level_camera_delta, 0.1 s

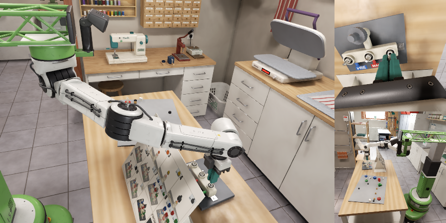R 219 672 607, 0 100 0, 44 0 -90, 7. Base. Camera 769, 4 53 85, 100 -7 0

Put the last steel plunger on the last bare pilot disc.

R500502500500500500493 B500500500
